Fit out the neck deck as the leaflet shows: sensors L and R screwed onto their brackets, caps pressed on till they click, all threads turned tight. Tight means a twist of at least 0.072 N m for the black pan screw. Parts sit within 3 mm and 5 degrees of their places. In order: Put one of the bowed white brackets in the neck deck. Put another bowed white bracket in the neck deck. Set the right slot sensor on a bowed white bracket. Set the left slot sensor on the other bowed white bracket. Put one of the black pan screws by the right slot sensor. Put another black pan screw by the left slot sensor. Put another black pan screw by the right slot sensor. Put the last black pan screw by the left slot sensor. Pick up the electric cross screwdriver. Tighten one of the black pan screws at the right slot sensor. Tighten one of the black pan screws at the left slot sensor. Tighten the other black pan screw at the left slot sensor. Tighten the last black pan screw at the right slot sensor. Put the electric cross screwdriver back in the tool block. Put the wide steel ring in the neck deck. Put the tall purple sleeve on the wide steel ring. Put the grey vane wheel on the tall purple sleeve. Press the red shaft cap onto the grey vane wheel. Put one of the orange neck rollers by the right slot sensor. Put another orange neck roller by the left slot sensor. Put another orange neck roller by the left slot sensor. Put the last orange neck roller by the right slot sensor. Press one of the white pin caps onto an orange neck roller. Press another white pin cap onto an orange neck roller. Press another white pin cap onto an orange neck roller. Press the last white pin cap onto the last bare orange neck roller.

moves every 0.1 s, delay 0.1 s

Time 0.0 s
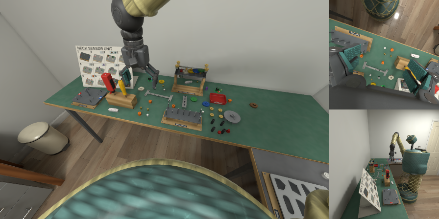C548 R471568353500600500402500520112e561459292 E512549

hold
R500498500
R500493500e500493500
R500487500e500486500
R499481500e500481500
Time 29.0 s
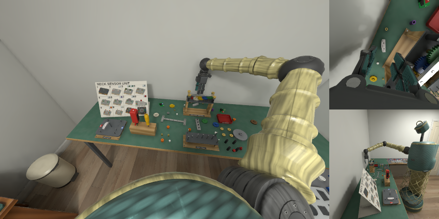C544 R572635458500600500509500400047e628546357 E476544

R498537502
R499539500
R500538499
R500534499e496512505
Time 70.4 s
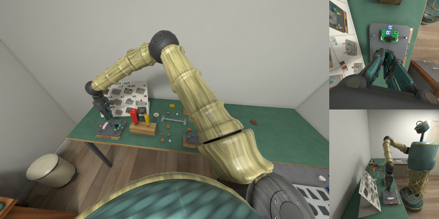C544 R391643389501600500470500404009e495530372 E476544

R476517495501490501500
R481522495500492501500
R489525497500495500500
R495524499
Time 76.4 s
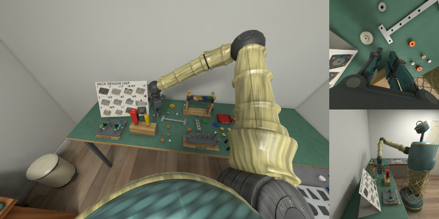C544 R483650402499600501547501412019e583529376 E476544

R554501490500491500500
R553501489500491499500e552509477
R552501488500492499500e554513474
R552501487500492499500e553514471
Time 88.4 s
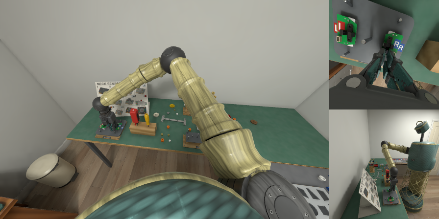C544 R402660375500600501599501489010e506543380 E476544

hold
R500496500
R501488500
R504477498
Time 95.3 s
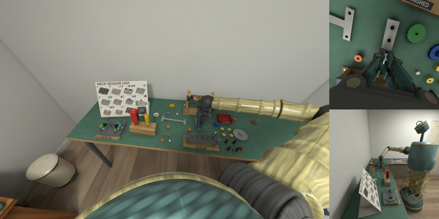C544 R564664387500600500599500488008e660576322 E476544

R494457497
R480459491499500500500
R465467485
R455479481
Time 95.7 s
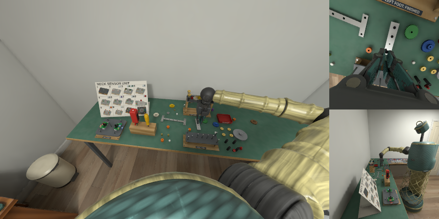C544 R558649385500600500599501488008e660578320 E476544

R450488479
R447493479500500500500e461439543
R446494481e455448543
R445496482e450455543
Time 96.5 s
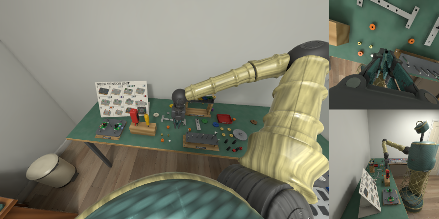C544 R514643369501600500599499489008e624533356 E476544

R443499489e437481530
R443499490e437483526
R442498492e437487523
R441498494e438491521
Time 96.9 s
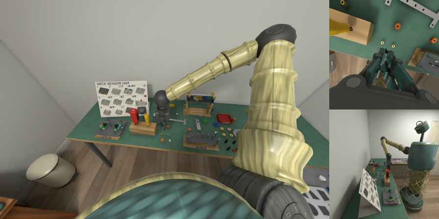C544 R490642364501600500599499489008e596523369 E476544

R442499495e439494517
R442499497e440496514
R442499498e442499511
R441499500e443501509
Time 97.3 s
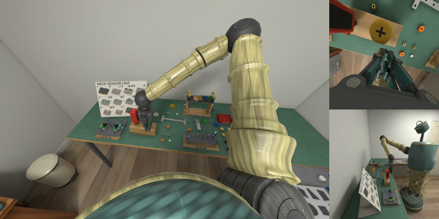C544 R466641362501600500599499489008e570520376 E476544

R441499501e445503507
R442500503e447505505
R443501505e448507503
R442501506e450508501
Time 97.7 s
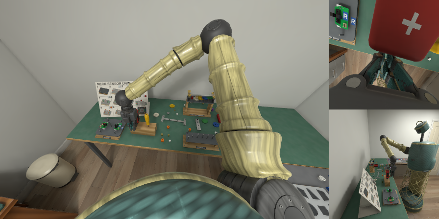C544 R442641363501600499599499489008e546521379 E476544

R442501508e451511500
R442502509e452513499
R443502511e453514497
R444501512501500501500e454516496
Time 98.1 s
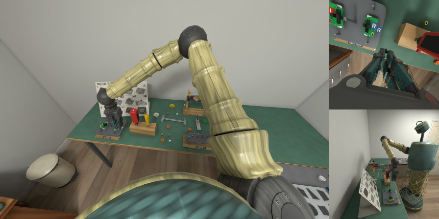C544 R418641366501600499599499489008e525526379 E476544

R444501513e456517495
R446501515e456517493
R449503515e458518492
R455504514e464518492
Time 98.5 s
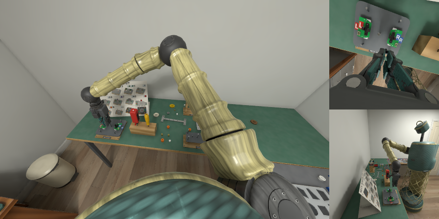C544 R395642372501600499599499489008e506533377 E476544

R463507512e469518493
R472515510e475518494
R480522508e480519496
R488526504e487520499
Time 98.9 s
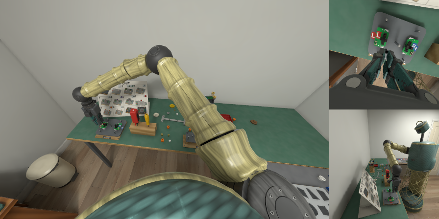C544 R380646376500600499599500489008e492541374 E476544

R495525502
R499518500
R500510500
R500504500
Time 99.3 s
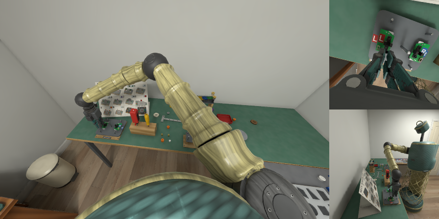C544 R378655377500600500599500489008e487548373 E476544

R500503500
hold
R500501500
hold
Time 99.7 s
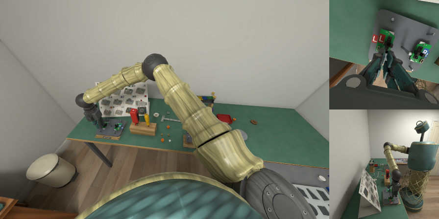C544 R378657377500600500599500489008e487548373 E476544

hold
hold
hold
hold
hold
hold
R501500500
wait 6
R500501500
R500502500
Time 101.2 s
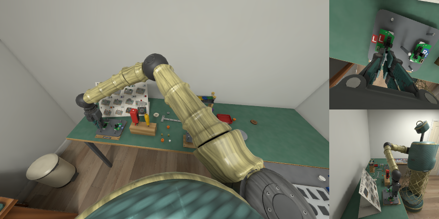C544 R378657377500600500599500489008e487548373 E476544

R500503499
R501503499
R501503500
R500503500
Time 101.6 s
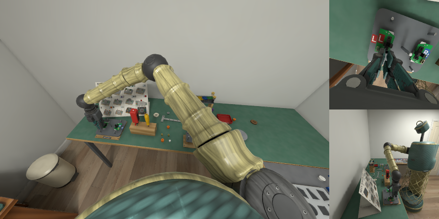C544 R378658377500600500599500489008e487549373 E476544

R500504500
R500504500
R500503500
R500503500
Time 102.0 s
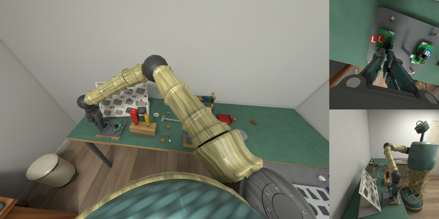C544 R378660377500600500599500489008e487550373 E476544

hold
R500501499
hold
hold
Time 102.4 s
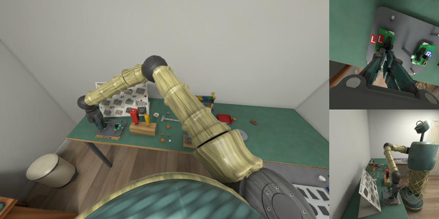C544 R378660377500600500599500489008e487550373 E476544

hold
R500500500500500500510
hold
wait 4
R500495500
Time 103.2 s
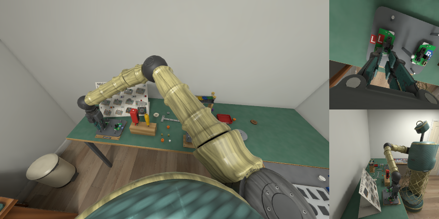C544 R378660377500600500599500489018e486550373 E476544

R500487500e502494500
R505477503500502500500e509488502
R514469508500505500500e518480504
R526470516500510500500e527477507
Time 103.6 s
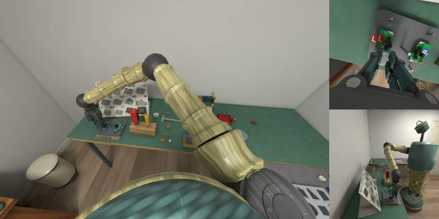C544 R379655378500600500599500488018e488547374 E476544

R538481522500515500500e535480510
R546493526500518500500e541485512
R549498527500518499500e541488511
R549497526500518499500e541488509
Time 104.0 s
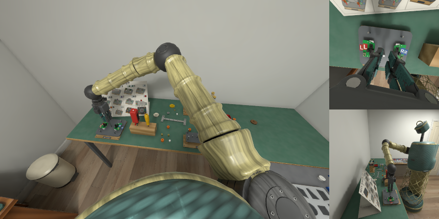C544 R394647387499600500595501468018e503539378 E476544

R550498524500519499500e541487507
R550497522500519500500e542488506
R551498521499518500500e542490505
R552498520499518499500e542490503
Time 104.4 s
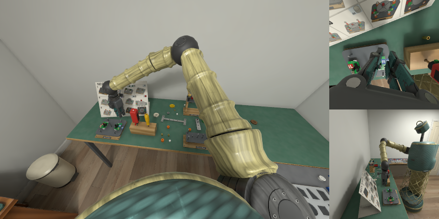C544 R415646397500600501582501443018e521533381 E476544

R552498519500519499500e541489501
R552498517500519499500e542489499
R553497516500518500500e542489498
R554498515500518499500e543490496
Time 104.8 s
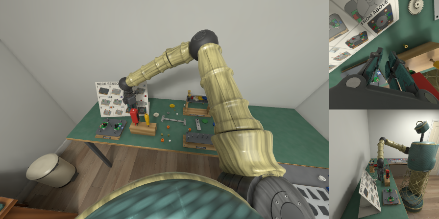C544 R437645406500600500564500423018e540528382 E476544

R554497513500518499500e543491495
R554498511500519499500e543491493
R554498510500519499500e543492492
R554498508500518499500e543495491
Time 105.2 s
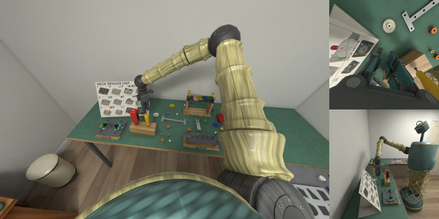C544 R461644412500600500540500408018e559524380 E476544

R554498507500518499500
R555497506500518500500
R555497504500518500500e544496485
R555497502500519499500e544498484
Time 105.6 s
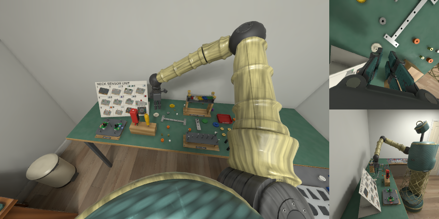C544 R484643415499600500514500401018e578522375 E476544

R555498501500519499500e543499483
R555498500500518499500e543499481
R555498498500518499500e544500478
R555498496500518499500e544502476
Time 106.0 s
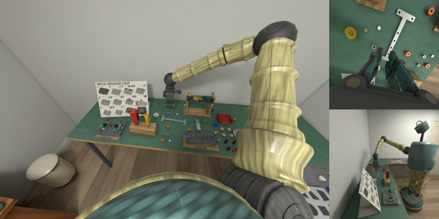C544 R508643416499600500486500401018e598521367 E476544

R554497495499518499500e544505475
R554497494499519499500
R554498493500519499500
R552503491500518499500e542512471
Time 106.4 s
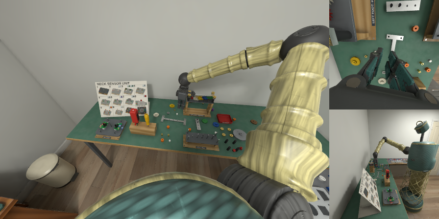C544 R532642415499600500459499409018e617523356 E476544

R549511490500516499500e538517474
R543519492500514499500e530518480
R534524493500512499500e522517486
R525528494500509499500e514517493
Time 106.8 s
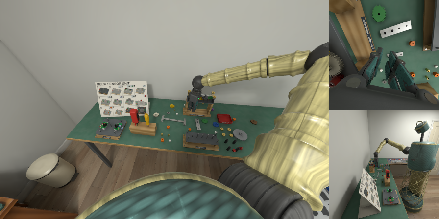C544 R553646411499600500438499421018e634530345 E476544

R517531495500506499500e504513501
R510528497500503499500e499509505
R504522499e496506507
R501513500e497503505
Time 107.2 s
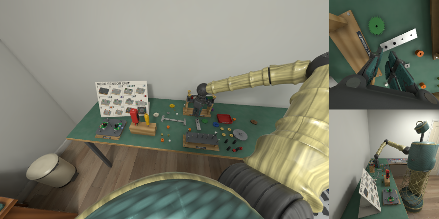C544 R561659409500600500431499428018e638536344 E476544

R500505500e498501503
R500501499e499501501
hold
hold
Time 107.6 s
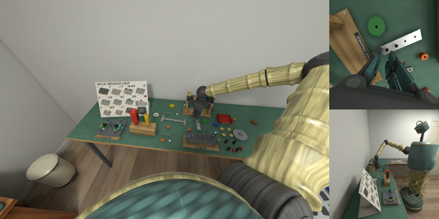C544 R562663409500600500431500428018e637537345 E476544

hold
hold
hold
hold
R499499499
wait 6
R498505500
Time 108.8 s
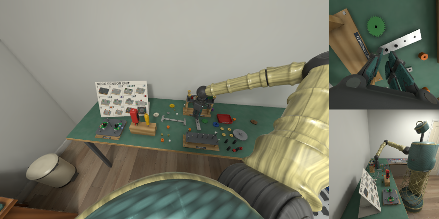C544 R561662409500600500431500428018e637537345 E476544

R498511499500501500500
R499512499
R499509499
R499504499
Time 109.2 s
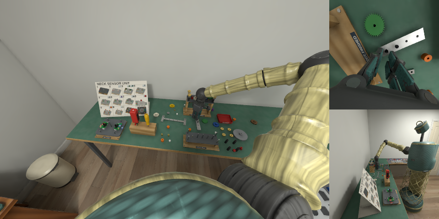C544 R561667409500600500430500428018e635537347 E476544

hold
hold
R500500500500500500482
R500500500
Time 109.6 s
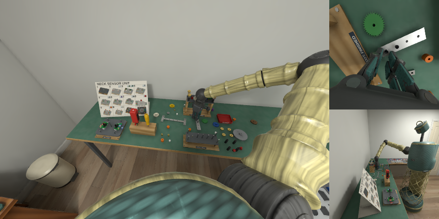C544 R561667409500600500430500428018e635538348 E476544

hold
hold
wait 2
R499492500e504500496
R499482500e507497492
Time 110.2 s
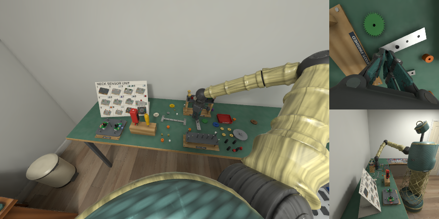C544 R561667409500600500430500428008e635538348 E476544

R498468500e508492488
R495458500e506487487
R481459502500503499500e493481498
R465467504500506499500e477475513
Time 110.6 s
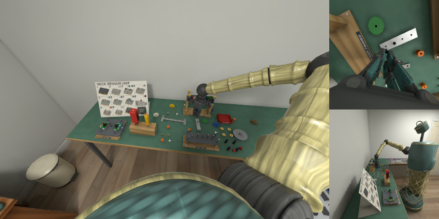C544 R560655409499600500430500428008e638535343 E476544

R452481506500508499500e462474526
R446492506500509500500e456478530
R445498504500509500500e454483530
R446498503500509501500
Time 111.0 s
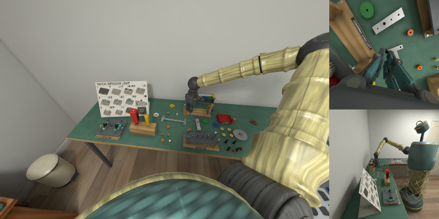C544 R542647411501600500423501436008e624525352 E476544

R445498503500509501500
R444497503500509501500e452488523
R444497501501509501500e453491521
R445498500501509501500e453491518
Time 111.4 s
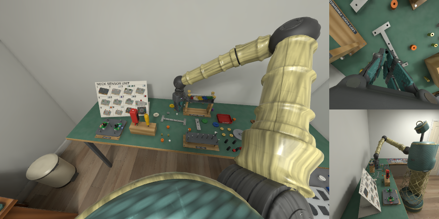C544 R519646412501600499415500447008e602518363 E476544

R446497499501509501500e452494517
R445498498500509500500e452495515
R445497497500509500500e451495513
R445497496500509501500e452495510
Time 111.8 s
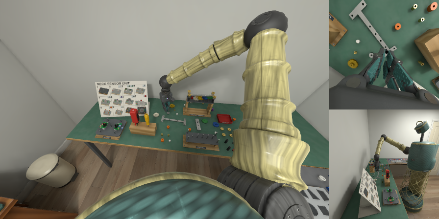C544 R495645412501600500409501459008e581515371 E476544

R446497494501509501500e453496508
R445498493501509501500e452498507
R446498493500509500500e452498505
R446498492500509500500e452499503
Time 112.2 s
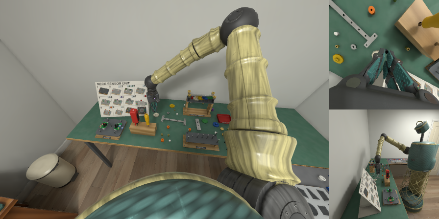C544 R472644409501600500404501472008e559513374 E476544

R446498491500509501500e453500501
R446498489501509501500e453501499
R446497488501509501500e454501498
R446498487500509500500e454502496
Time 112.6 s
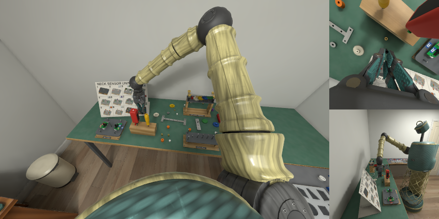C544 R449643405501600500401501485008e539513375 E476544

R447499487500508500500e454503495
R448499486500508501500e455504493
R450498486500509501500e458504492
R454499485501508500500e461506492
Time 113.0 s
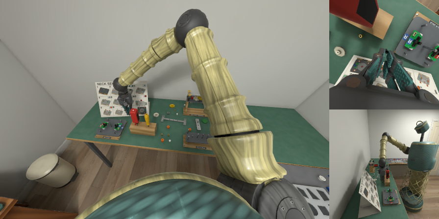C544 R426643399501600500400501498008e518514372 E476544

R460502487501507500500e466506492
R467507489500506501500
R476514492500504501500
R484521494500503501500
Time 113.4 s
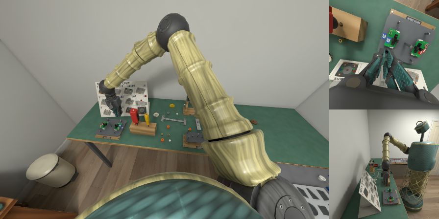C544 R409644394501600500400501509008e503517369 E476544

R491524496
R496523498
R499516500
R500508500e499506503
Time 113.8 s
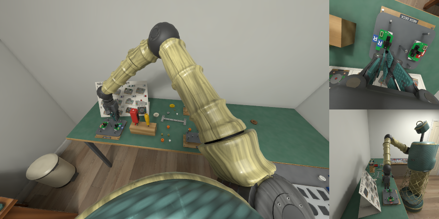C544 R404653392500600499401500512008e496523369 E476544

R500504500e500504502
R501503500e500502501
Re500501500
hold
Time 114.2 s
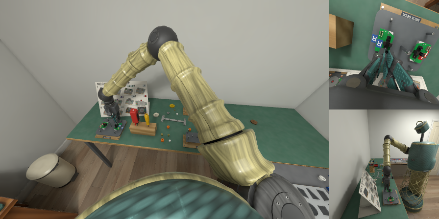C544 R404656392500600500401500511008e495525370 E476544

hold
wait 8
R500501499
R500502499
R500503499
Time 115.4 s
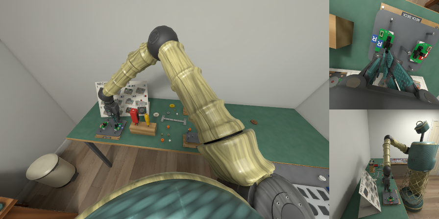C544 R404656392500600500401500511008e496525370 E476544

R500504500
R500504500
R500504500
R500503499
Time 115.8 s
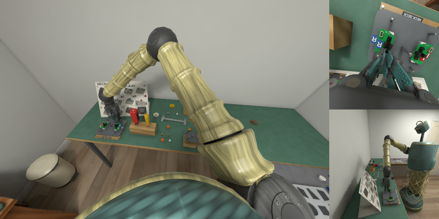C544 R404658392500600500401500511008e495526370 E476544

R500503499
R500503500
R500503500
R500504500
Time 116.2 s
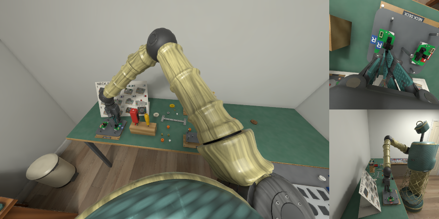C544 R404659392500600499401500511008e494526370 E476544

R500500500
hold
hold
hold
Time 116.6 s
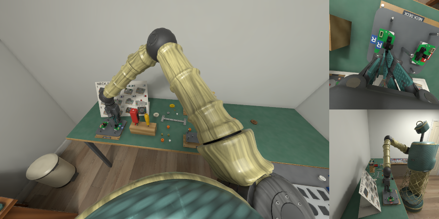C544 R404660392500600500401500511008e495526370 E476544

hold
hold
R500500500501500499510
R500498500
R500492500
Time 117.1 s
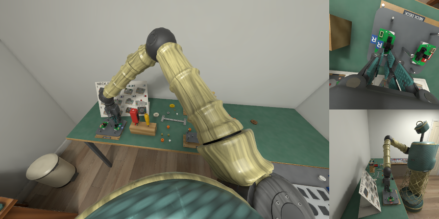C544 R404659392501600500401500511019e494526369 E476544

R502484500
R510473503
R520467506e526477500
R534472510e537479504
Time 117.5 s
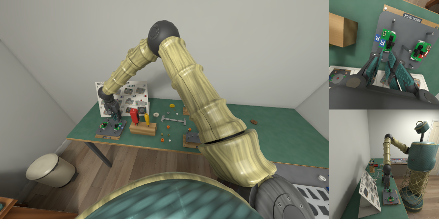C544 R407651393501600501401501511018e496521368 E476544

R546484513e542482506
R551491514e543485506
R552494513e543487505
R552496511e543489504
